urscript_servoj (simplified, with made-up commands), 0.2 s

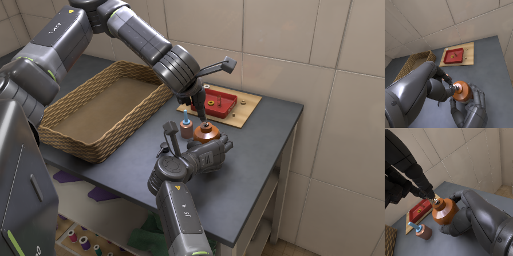R joints 57 -9 -89 84 -11 -55 146, 421 319 893, 14 90 -42, 99 -16 0, 64, tips 16 8 124, 24 87 125, 6 88 125, -10 43 56, -22 42 51. L joints 121 57 -118 127 70 -104 145, 414 325 981, 16 -2 -99, -21 -98 -1, 2, tips 15 -34 124, 16 -57 126, 7 -45 63, -10 -42 56, -22 -41 51. Torso joints 271. Base. Camera 261 -326 1472, 15 77 -63, 97 -24 -7
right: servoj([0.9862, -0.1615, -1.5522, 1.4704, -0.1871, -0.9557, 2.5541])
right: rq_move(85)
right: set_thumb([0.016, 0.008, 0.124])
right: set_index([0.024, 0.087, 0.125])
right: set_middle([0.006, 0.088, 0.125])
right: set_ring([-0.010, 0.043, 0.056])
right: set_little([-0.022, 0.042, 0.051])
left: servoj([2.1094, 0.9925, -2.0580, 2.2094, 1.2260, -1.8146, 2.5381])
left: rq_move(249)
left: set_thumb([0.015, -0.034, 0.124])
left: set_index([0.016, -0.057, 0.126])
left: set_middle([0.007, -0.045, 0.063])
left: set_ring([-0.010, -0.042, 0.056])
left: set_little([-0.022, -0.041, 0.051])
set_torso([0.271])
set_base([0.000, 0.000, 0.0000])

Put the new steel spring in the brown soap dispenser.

right: servoj([0.9844, -0.1611, -1.5524, 1.4689, -0.1885, -0.9538, 2.5563])
right: rq_move(124)
right: set_thumb([0.018, 0.056, 0.110])
right: set_index([0.022, 0.063, 0.122])
right: set_middle([0.006, 0.062, 0.119])
right: set_ring([-0.011, 0.043, 0.055])
right: set_little([-0.022, 0.041, 0.051])
left: servoj([2.0867, 0.9459, -2.0591, 2.1448, 1.2683, -1.8251, 2.4934])
left: rq_move(255)
left: set_thumb([0.016, -0.043, 0.121])
left: set_index([0.018, -0.048, 0.123])
left: set_ring([-0.011, -0.042, 0.056])
left: set_little([-0.021, -0.041, 0.052])
set_base([0.000, 0.000, -0.0001])
